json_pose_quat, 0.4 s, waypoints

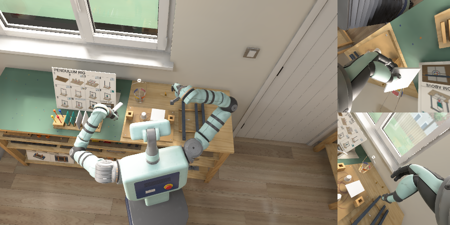R 382 -201 431, 16 0 -99, 99 0 16, 50, tips 13 8 105, 20 70 105, 5 71 106. L 533 144 144, 82 -21 -54, 56 51 66, 2, tips 13 -31 104, 20 -45 105, 6 -45 105. Base. Camera -348 122 1486, 50 -20 -84, -27 -96 7
{"right": {"position": [0.382, -0.201, 0.431], "rotation": [0.058, 0.703, 0.706, 0.057], "gripper": 0.050, "thumb": [0.013, 0.008, 0.105], "index": [0.020, 0.070, 0.105], "middle": [0.005, 0.071, 0.106]}, "left": {"position": [0.533, 0.144, 0.144], "rotation": [0.456, 0.472, 0.739, 0.152], "gripper": 0.002, "thumb": [0.013, -0.031, 0.104], "index": [0.020, -0.045, 0.105], "middle": [0.006, -0.045, 0.105]}, "base": [0.000, 0.000, 0.000]}

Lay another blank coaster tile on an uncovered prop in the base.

{"right": {"thumb": [0.013, 0.007, 0.105]}, "left": {"position": [0.519, 0.050, 0.137], "rotation": [0.554, 0.566, 0.571, 0.216], "gripper": 0.000, "thumb": [0.014, -0.042, 0.100], "index": [0.019, -0.041, 0.103], "middle": [0.005, -0.038, 0.102]}}
